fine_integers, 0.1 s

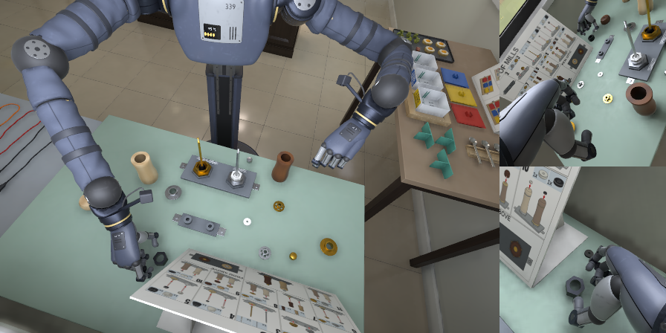R 693 -148 30, -1 41 -91, 100 2 0, 30, tips 16 16 107, 16 78 108, 6 43 74, -10 40 66, -22 39 59. L 472 298 193, -1 0 -100, -64 77 0, 30, tips 15 -16 107, 16 -77 108, 6 -44 74, -10 -40 66, -21 -39 59. Base. Camera 847 41 711, -55 8 -83, 1 100 9
69291,-14753,3013,-19702,-20054,-4185,3042,1595,1551,10737,1583,7838,10793,641,4350,7432,-970,4003,6596,-2152,3877,5931,47176,29774,19264,10736,-29471,-45,2956,1549,-1604,10685,1594,-7739,10781,610,-4381,7401,-979,-4007,6581,-2119,-3905,5937,0,0,0

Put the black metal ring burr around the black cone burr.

69306,-14189,1586,-19701,-20054,-4180,2688,1594,1815,10687,1583,7572,10743,542,4350,7428,-1070,4003,6597,-2065,3876,5848,47170,29769,19275,10738,-29469,-44,2997,1569,-1566,10670,1591,-7744,10775,612,-4382,7412,-983,-3998,6581,-2091,-3904,5933,7,1,0
